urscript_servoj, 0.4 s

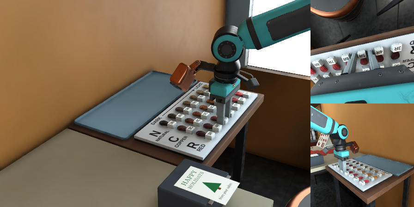R joints 2 -11 127 0 65 18, 504 -13 33, 0 0 -100, 34 94 0, 34. Base. Camera 477 972 589, 20 -86 -46, -98 -21 -3
servoj([0.0277, -0.1998, 2.2124, -0.0032, 1.1261, 0.3188])
rq_move(177)
set_base([0.000, 0.000, 0.0000])

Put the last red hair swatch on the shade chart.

servoj([0.0575, -0.2496, 2.1197, -0.0031, 1.2698, 0.2886])
rq_move(116)
